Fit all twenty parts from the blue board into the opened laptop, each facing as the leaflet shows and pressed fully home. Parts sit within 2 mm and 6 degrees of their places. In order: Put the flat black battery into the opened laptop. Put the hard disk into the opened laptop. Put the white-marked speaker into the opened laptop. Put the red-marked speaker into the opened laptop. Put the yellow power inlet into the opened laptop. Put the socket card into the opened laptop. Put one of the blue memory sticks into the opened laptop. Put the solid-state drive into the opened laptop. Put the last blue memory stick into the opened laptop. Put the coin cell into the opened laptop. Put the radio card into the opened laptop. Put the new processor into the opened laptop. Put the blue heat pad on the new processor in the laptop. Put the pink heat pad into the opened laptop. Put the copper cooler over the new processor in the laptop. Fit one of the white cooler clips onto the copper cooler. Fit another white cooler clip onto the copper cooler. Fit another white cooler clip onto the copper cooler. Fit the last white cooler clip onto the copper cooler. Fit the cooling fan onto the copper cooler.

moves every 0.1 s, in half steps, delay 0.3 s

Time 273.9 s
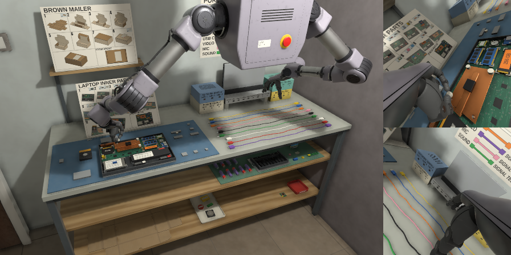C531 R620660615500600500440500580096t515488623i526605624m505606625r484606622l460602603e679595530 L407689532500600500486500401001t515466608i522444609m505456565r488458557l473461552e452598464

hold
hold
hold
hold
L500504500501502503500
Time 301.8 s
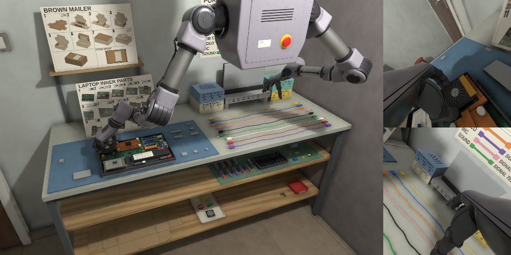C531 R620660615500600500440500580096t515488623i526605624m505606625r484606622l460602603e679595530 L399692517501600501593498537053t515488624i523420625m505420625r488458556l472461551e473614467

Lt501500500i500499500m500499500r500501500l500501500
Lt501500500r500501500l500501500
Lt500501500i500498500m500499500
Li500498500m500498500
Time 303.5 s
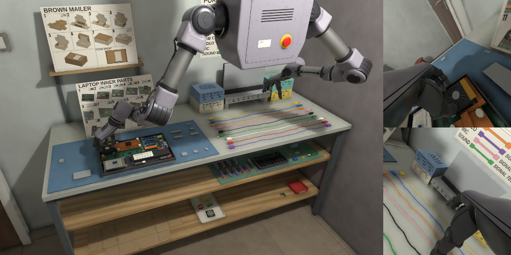C531 R620660615500600500440500580096t515488623i526605624m505606625r484606622l460602603e679595530 L398689518501600501593498537043t515481624i524418625m505428625r489460566l473462560e472614468

L498508504t500498500i500504500l500500501
L499510502i500505500r500500501l500500501
L500508500t500499500
L500508500i500505500
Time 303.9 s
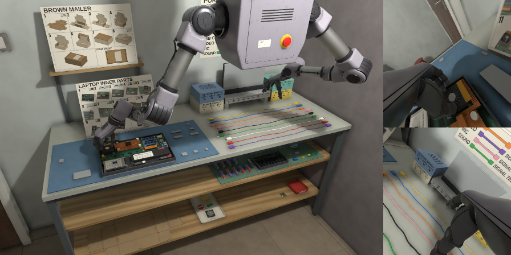C531 R620660615500600500440500580096t515488623i526605624m505606625r484606622l460602603e679595530 L398690520501600501593498537040t515479624i523420625m505429625r489460566l473462559e472615471

Lt501500500i500502500
L503506499t501494499i500502500m500501500r500500499l500500499
L503502497t501488498i500503499m500504499r500500497l500500497
L505496493t502485497i500505499m500506499
L505488489t501489498i500505499m500506499r500500497l500500497
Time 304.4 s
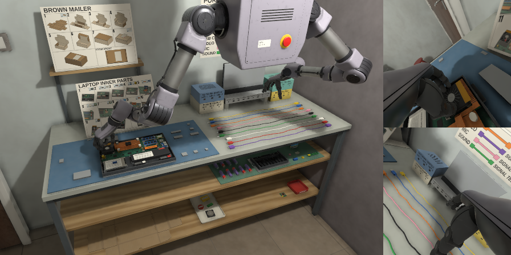C531 R620660615500600500440500580096t515488623i526605624m505606625r484606622l460602603e679595530 L397691520501600501593498537037t514480624i523426625m505430625r489460566l473462560e473615471

L506480487t499508502i500501501m500495502r500500502l500500502
L505480489m500493502
L503486493t499511502
L502494496m500498500
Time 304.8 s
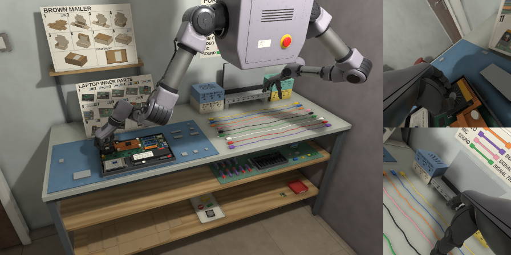C531 R620660615500600500440500580096t515488623i526605624m505606625r484606622l460602603e679595530 L398689519501600501593498537018t516466622i522431624m505436624r489460563l473462557e472614468

L500498500
hold
hold
hold
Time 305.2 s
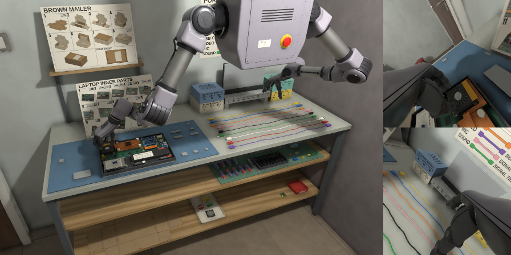C531 R620660615500600500440500580096t515488623i526605624m505606625r484606622l460602603e679595530 L399687518501600501593498537034t515478624i523429626m505429625r489460566l473462559e471613465

L507492503t500503500i500497500m500497500
L518482508t500507500i501494500m500494500
L538466514t500510500i501491500m500491500
L556452522t500511500i501489500m500489500
L569444527t500511500i501489500m500489500
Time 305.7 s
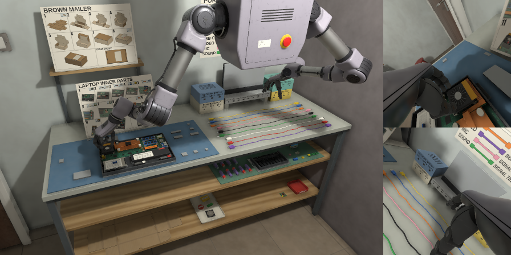C531 R620660615500600500440500580096t515488623i526605624m505606625r484606622l460602603e679595530 L400685518501600501593499537040t515480624i523426626m505426625r489460566l473462559e472613465

L574442530t500511500i501489500m500489500
L576442530500500500500t500512500i501489500m500489500
L571446528t500512500i501489500m500489500
L554458521t500512500i501491500m500489500
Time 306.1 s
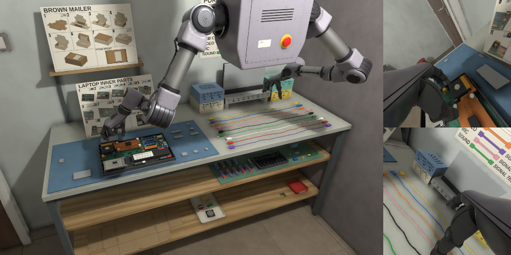C531 R620660615500600500440500580096t515488623i526605624m505606625r484606622l460602603e679595530 L414673524501600501593499537066t515493624i524413626m505413626r489460566l473462559e477614461

L535472515t500511499i501492500m500489500
L517486507i501494499m500492500
Li500495499
hold
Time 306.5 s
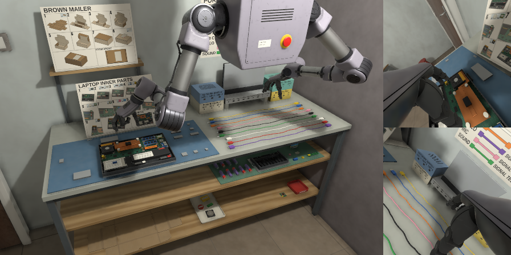C531 R620660615500600500440500580096t515488623i526605624m505606625r484606622l460602603e679595530 L426664528500600501593499537095t515509624i525399626m505399626r489460566l473462559e485618463

hold
hold
hold
hold
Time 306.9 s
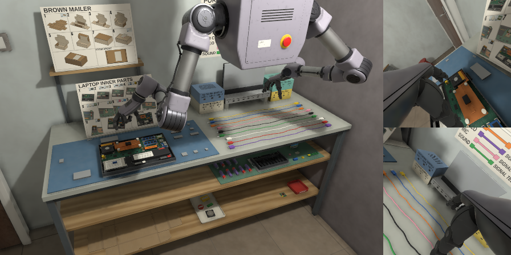C531 R620660615500600500440500580096t515488623i526605624m505606625r484606622l460602603e679595530 L427664529501600501593499537096t515512623i526395624m505394626r489460566l473462559e486618463

hold
hold
hold
hold
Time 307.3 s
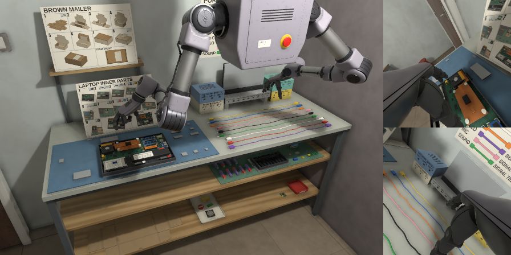C531 R620660615500600500440500580096t515488623i526605624m505606625r484606622l460602603e679595530 L427664529501600501593499537096t515512623i526394624m505394626r489460566l473462559e486618463

hold
hold
hold
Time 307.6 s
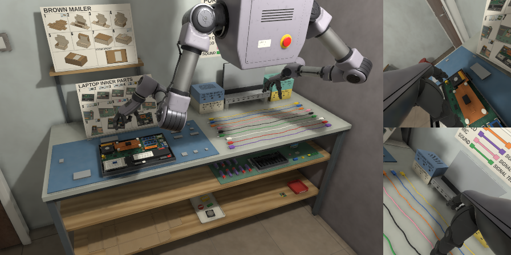C531 R620660615500600500440500580096t515488623i526605624m505606625r484606622l460602603e679595530 L427664529501600501593499537096t515512623i526394624m505394626r489460566l473462559e486618463

hold
hold
hold
hold
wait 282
done
